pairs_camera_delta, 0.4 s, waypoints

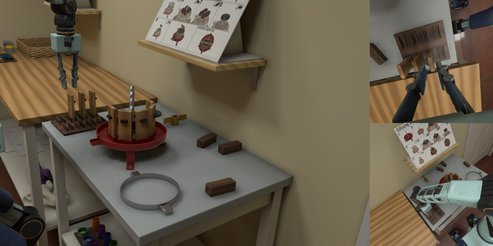R -440 -154 1368, -5 93 37, -80 18 -58, 26. Base. Camera 550, 5 -93 -37

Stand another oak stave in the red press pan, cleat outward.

position x=-2 y=+43 z=+18 rotation rx=+0.1 ry=-0.1 rz=+0.0 | base forward=+0 left=+0 turn_left=+0.0
